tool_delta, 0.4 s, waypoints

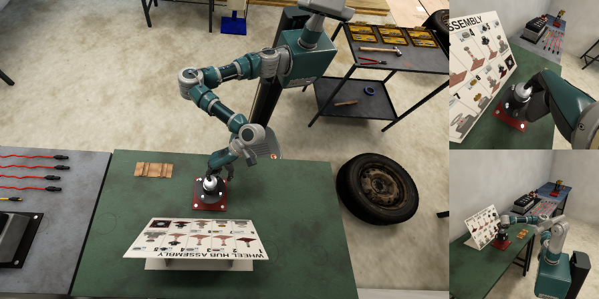R 31 768 267, 2 93 -38, -100 -1 -8, 38, tips 15 10 125, 13 81 126, 6 44 74, -10 40 66, -22 39 60. Base. Camera 964, 6 89 45, 100 -7 0

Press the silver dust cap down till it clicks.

R496494503502500501499t500500500i500498499m500500499r500501500l501500499 B500500500
